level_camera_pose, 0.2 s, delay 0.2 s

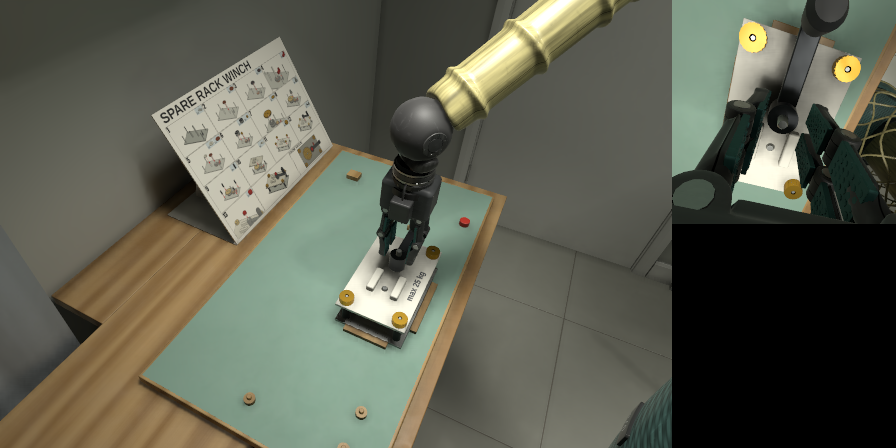R 125 572 554, 0 100 1, 89 0 -45, 36. Camera 701, 1 69 72, 100 -2 0
R531643388500600501589500455036

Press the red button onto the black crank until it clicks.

R542631399500600500589500455044
